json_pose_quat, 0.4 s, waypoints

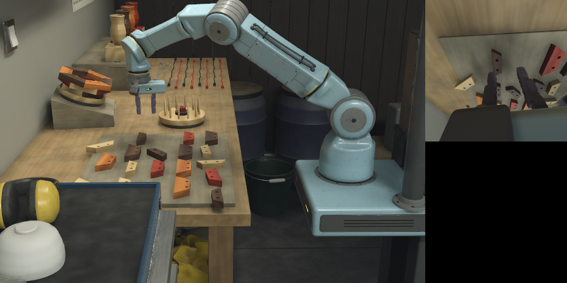R 645 -221 106, 0 0 -100, -98 -18 0, 33. Camera 429 1436 603, 0 -94 -34, -100 0 0
{"arm": {"position": [0.645, -0.221, 0.106], "rotation": [0.000, -0.767, 0.642, 0.003], "gripper": 0.033}}

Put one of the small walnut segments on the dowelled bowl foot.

{"arm": {"position": [0.659, -0.198, 0.071], "rotation": [0.000, -0.712, 0.702, 0.003]}}
